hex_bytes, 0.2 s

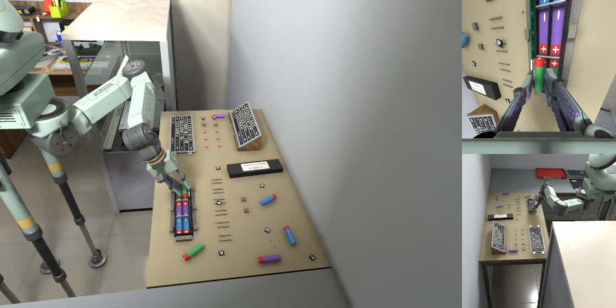R -129 718 710, 47 88 7, -87 48 -13, 23. Base. Camera 1554, 3 62 78, 100 -6 0

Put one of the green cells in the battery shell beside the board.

80E7E87AD73D7F4808CE4800800800
